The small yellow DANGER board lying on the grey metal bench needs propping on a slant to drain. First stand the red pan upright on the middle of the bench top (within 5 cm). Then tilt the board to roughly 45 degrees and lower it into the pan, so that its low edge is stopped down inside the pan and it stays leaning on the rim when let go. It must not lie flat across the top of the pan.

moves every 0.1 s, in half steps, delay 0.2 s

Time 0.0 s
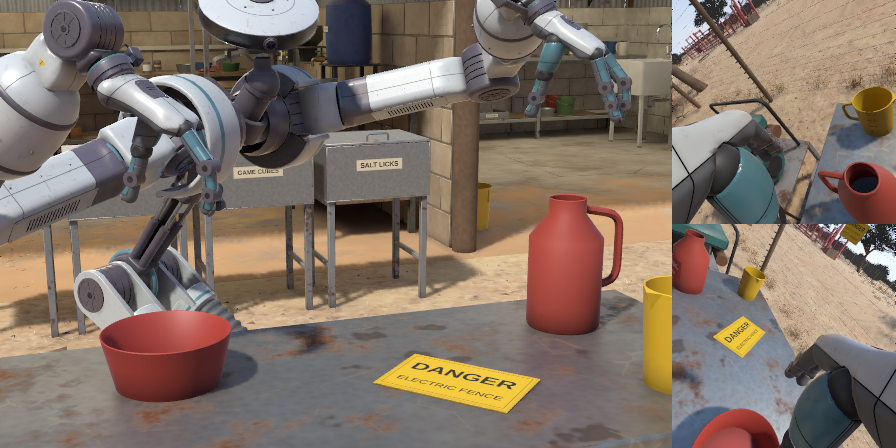C513 R444558556500600501588501453119t521486652i530630654m506630655e344581595 L602539636500600501411499547119t522514652i530370654m506370654e587528754

hold
Lt508495502i500496499m500499500
Lt545468501i502482492m500489498
Lt571431484i504470484m500472494
Lt562401459i506464475m500451479
Lt514394442i506470474m501456475
Lt480423453m501478485
Lt472460477m500490490
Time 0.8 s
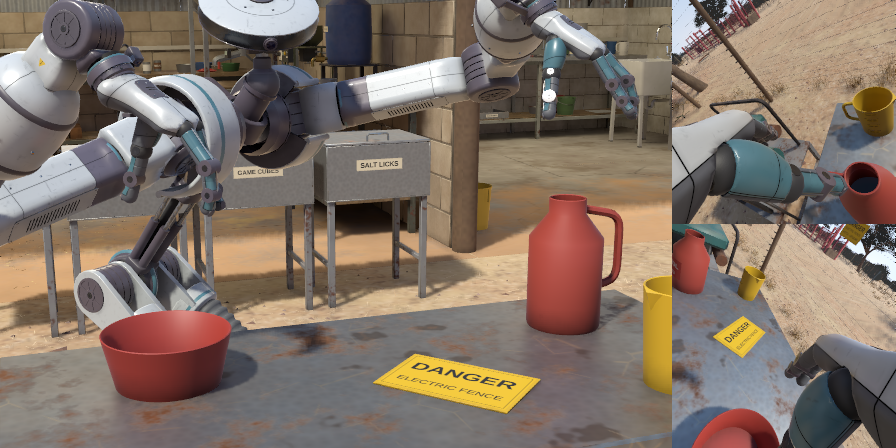C513 R444558556500600501588501453119t521486652i530630654m506630655e344581595 L602539636500600501411499546088t594450638i534343639m506339647e587528754

Lt487489495m500495495
Lt493497500
L490504491500504500500m500498498
L474512476499508498500t498499499i500496495
L452522457497512495500t499499499
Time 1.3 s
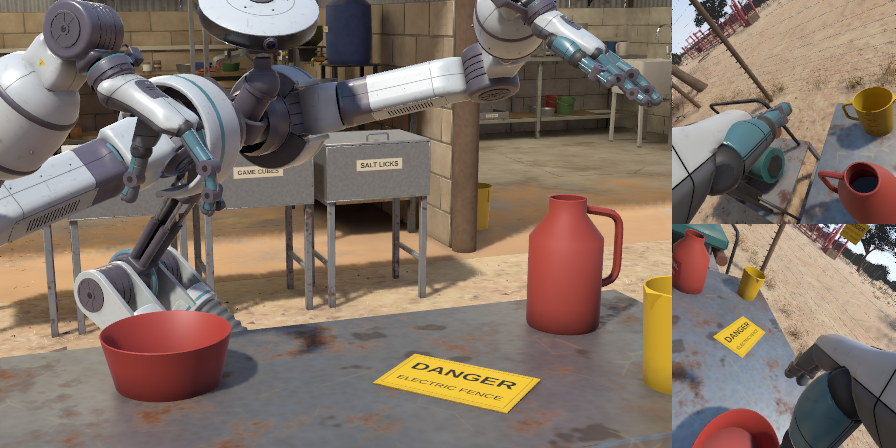C513 R444558556500600501588501453119t521486652i530630654m506630655e344581595 L602539636500600501411499547034t576374593i537327625m506311626e587528754

L434528441495518494500
L424530432495520494500e492510456
L422532430496522493500i501496495e491512454
L421534429496522493500e489516451
L422538430495522494500e489522451
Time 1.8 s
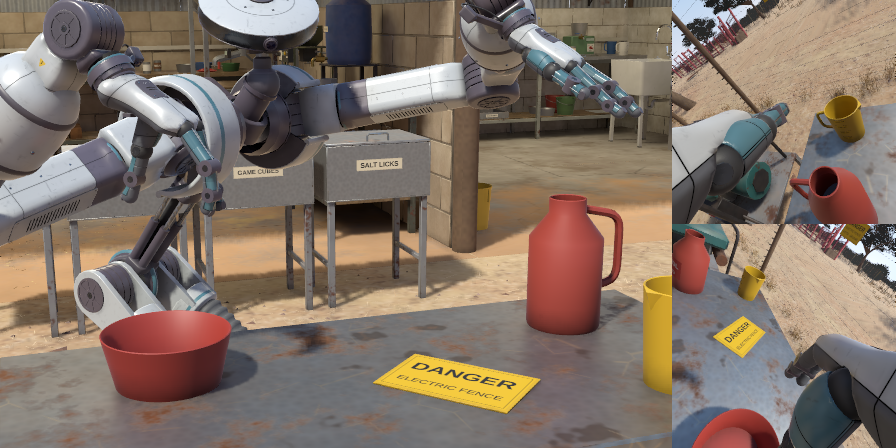C513 R444558556499600501588501453119t521486652i530630654m506630655e344581595 L589544624504600498418504557033t573372592i537326624m506311626e586532747

L424538432493522494500i500496495e488518455
L427550435495522494500
L430552438493520494500
L434566441495520494500
L439572445495520494500e488538461
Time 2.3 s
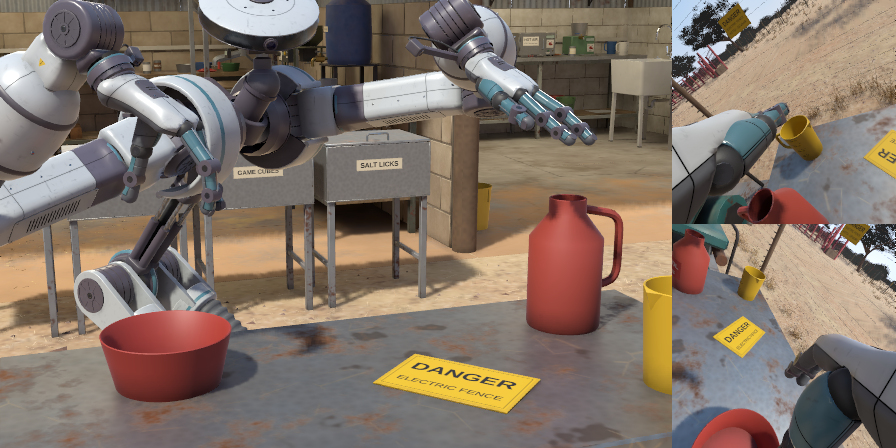C513 R444558556500600501588501453119t521486652i530630654m506630655e344581595 L569555605509599493432512573034t573372592i537324622m506310626e582536733

L444578448495518494500e490538470
L450584456495516496500e490548470
L453590459495516496500e491556474
L461598464495516496500e492558479
L464598467495516494500e492556485
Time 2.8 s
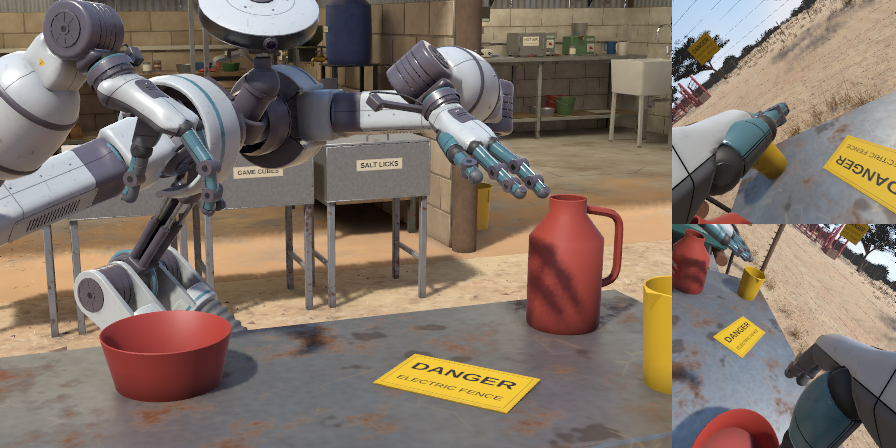C513 R444558556500600501588501453119t521486652i530630654m506630655e344581595 L553574590513598488447517583035t573372592i537324621m506310626e579547723

L468600472497514497500e491560487
L470600475497512497500e489560487
L472604475497512497500e487560486
L470604473497512497500e485562487
L472598475497512497500e483562487
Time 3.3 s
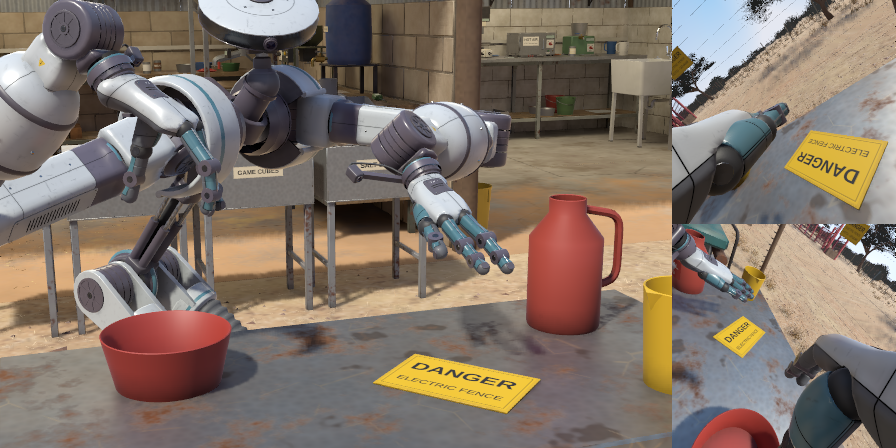C513 R444558556500600501588501453119t521486652i530630654m506630655e344581595 L543601582515597483459522589035t573372592i537324621m506310626e576562718

L473592478495512494500e484556489
L480574482497510497500e486540490
L485550487498506499500
L493526494498504499500
L496510499
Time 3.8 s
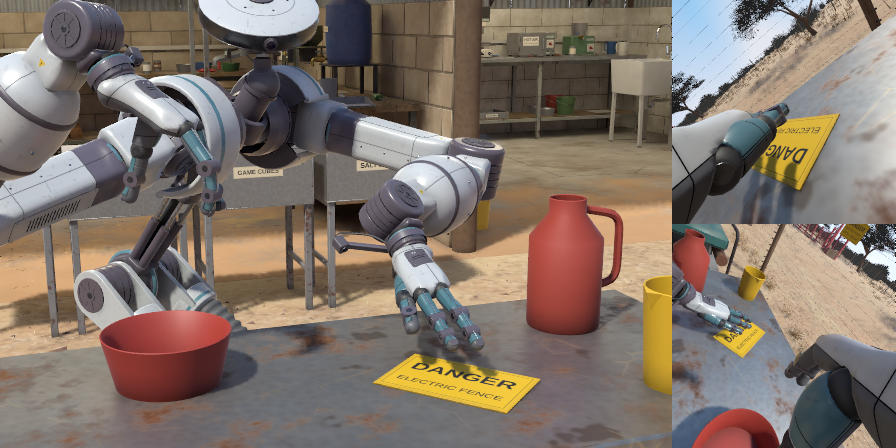C513 R444558556500600501588501453119t521486652i530630654m506630655e344582595 L536626575516596479469525592035t573372592i537324621m506310626e572577714

hold
L500500500
hold
L502508501
L501520502
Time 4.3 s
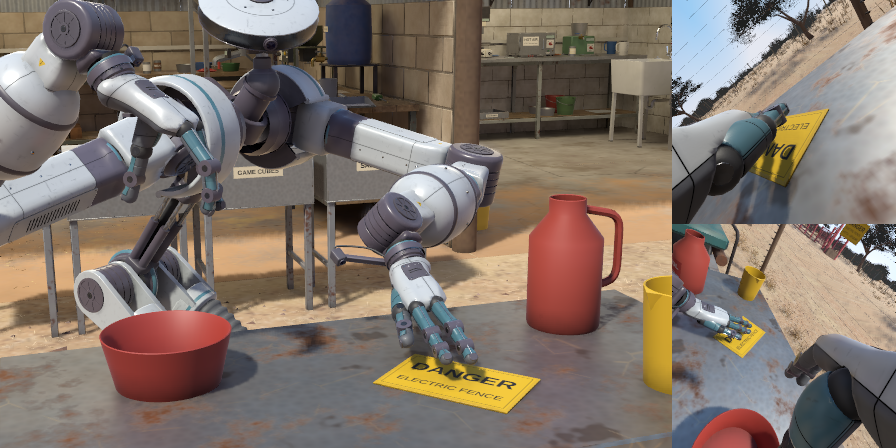C513 R444558556500600501588501453119t521486652i530630654m506630655e344581595 L535629574516596478471526592035t573372592i537324621m506310626e571579714

L501530504
L501532504
L501530504e499512504
L501526504
L498518514i500499499
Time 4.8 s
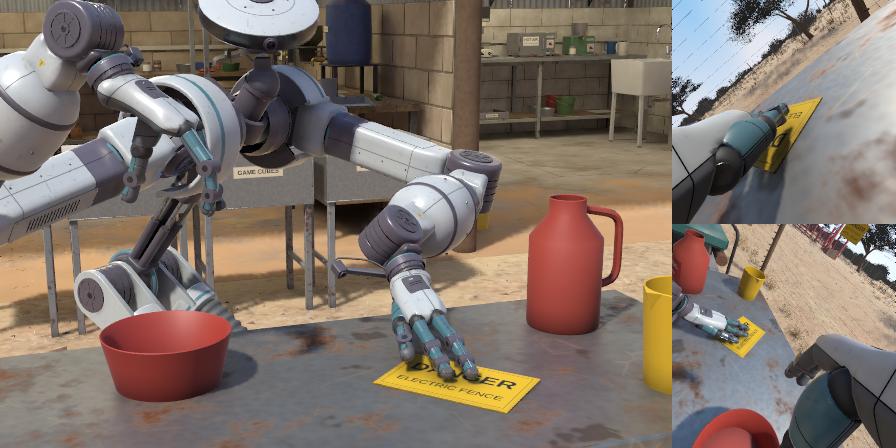C513 R444558556500600501588501453119t521486652i530630654m506630655e344581595 L535635575516596478471526592035t573372592i537324621m506310626e571583715

L491512531
L484508556i501500499
L475506578m500502503e524504546
L471504594e526502553
L470504597i501501501m500503504e525504557
